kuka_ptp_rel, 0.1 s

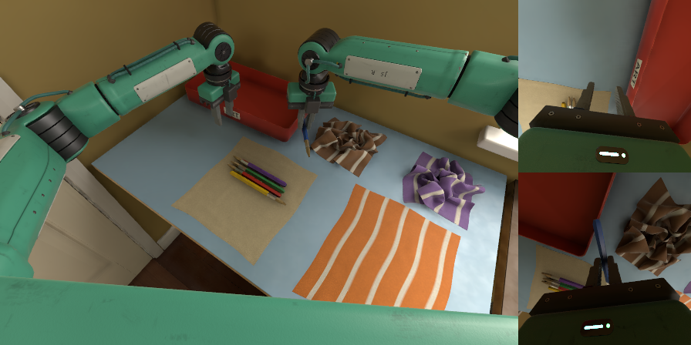R joints 89 24 -97 83 -91 82 -126, 653 -83 87, 1 0 -100, 10 -100 0, 13. L joints 72 27 -70 81 71 -98 -72, 676 146 82, 0 1 -100, 85 -52 0, 40. Torso joints 554. Base. Head 4 54. Camera 130 5 575, 58 4 -81, 7 -100 0

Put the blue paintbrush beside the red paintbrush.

R: PTP_REL {A1 -0.11, A2 -0.37, A3 -0.06, A4 2.16, A5 -0.29, A6 0.00, A7 -1.37}
R: GRIP(9.8)
